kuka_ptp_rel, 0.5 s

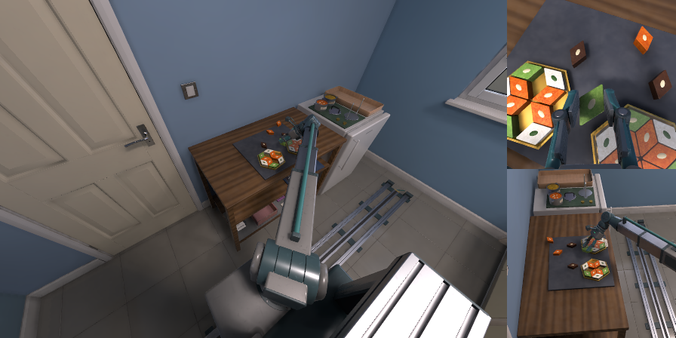R joints 52 88 141 142 40 -80 98, 638 -526 928, 59 27 -76, 42 -91 0, 35. Torso joints 641. Base. Camera 20 126 1629, 55 -37 -75, -56 -83 0

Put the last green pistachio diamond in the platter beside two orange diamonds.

PTP_REL {A1 -0.25, A2 -1.85, A3 -8.6, A4 -8.6, A5 0.73, A6 -3.67, A7 -7.29}
GRIP(34.0)
